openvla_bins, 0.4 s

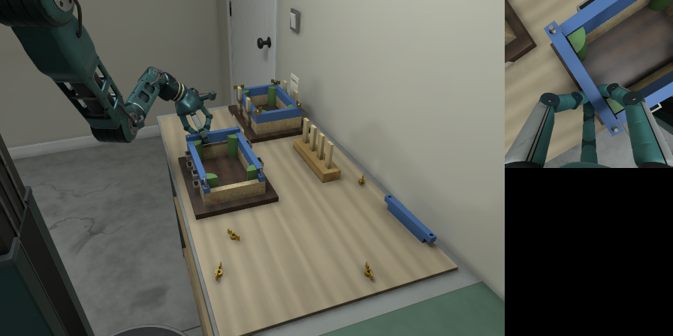R -158 -109 1225, 37 80 47, -66 59 -48, 11, tips 0 -7 148, 21 12 155, -8 4 148. Base. Camera 709, -2 -83 -56

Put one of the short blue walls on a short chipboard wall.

128 131 130 130 128 128 0 128 128 128 128 128 128 128 128 128 128 128 128
